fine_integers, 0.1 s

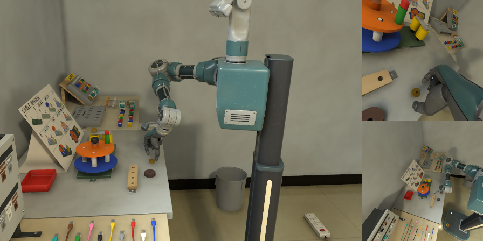R 366 -99 859, 0 0 -100, 68 -74 0, 32, tips 15 15 125, 15 79 125, 7 44 74, -10 40 66, -22 39 60. Base. Camera 134 1171 1456, 8 -94 -32, -99 -10 3
36647,-9945,85933,-29224,-11404,-28,3182,1479,1453,12471,1503,7910,12504,655,4360,7395,-996,4038,6597,-2154,3870,5966,0,0,0

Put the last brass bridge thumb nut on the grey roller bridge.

36698,-9988,85598,-29226,-11373,-12,3054,1486,1703,12473,1502,7651,12553,656,4361,7405,-1000,4050,6535,-2131,3866,5973,-8,-14,0
